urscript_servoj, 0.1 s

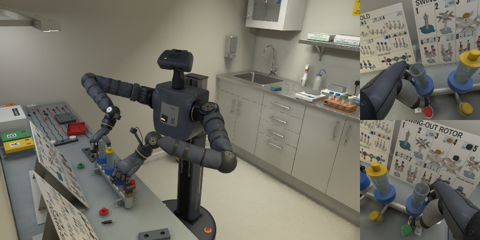R joints 113 43 -117 128 -129 61 -57, 503 -92 108, 11 39 -91, 96 -27 -1, 43, tips 16 7 125, 15 87 126, 6 43 68, -10 42 59, -22 41 53. L joints 66 48 -61 112 59 -68 66, 563 116 106, -2 -40 -92, -100 3 1, 43, tips 15 -7 124, 15 -86 125, 6 -44 67, -10 -41 60, -22 -41 54. Torso joints 636. Base. Camera 1217 929 793, -73 -57 -38, -63 78 4
servoj([1.9647, 0.7561, -2.0361, 2.2327, -2.2490, 1.0709, -0.9979]) # right
rq_move(141) # right
set_thumb([0.016, 0.007, 0.125]) # right
set_index([0.015, 0.087, 0.126]) # right
set_middle([0.006, 0.043, 0.068]) # right
set_ring([-0.010, 0.042, 0.059]) # right
set_little([-0.022, 0.041, 0.053]) # right
servoj([1.1559, 0.8299, -1.0685, 1.9468, 1.0217, -1.1843, 1.1476]) # left
rq_move(141) # left
set_thumb([0.015, -0.007, 0.124]) # left
set_index([0.015, -0.086, 0.125]) # left
set_middle([0.006, -0.044, 0.067]) # left
set_ring([-0.010, -0.041, 0.060]) # left
set_little([-0.022, -0.041, 0.054]) # left
set_torso([0.636])
set_base([0.000, 0.000, 0.0000])

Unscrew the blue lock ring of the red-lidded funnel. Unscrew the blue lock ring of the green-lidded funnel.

servoj([1.9256, 0.5838, -1.9717, 2.2242, -2.1967, 1.4352, -0.5895]) # right
rq_move(140) # right
set_thumb([0.016, 0.006, 0.125]) # right
set_middle([0.006, 0.044, 0.073]) # right
set_ring([-0.010, 0.040, 0.062]) # right
set_little([-0.022, 0.039, 0.057]) # right
servoj([1.1721, 0.8140, -1.0488, 1.7551, 1.4000, -1.0845, 0.5480]) # left
rq_move(140) # left
set_middle([0.006, -0.044, 0.073]) # left
set_ring([-0.010, -0.040, 0.065]) # left
set_little([-0.022, -0.040, 0.057]) # left
set_base([0.000, 0.000, 0.0005])
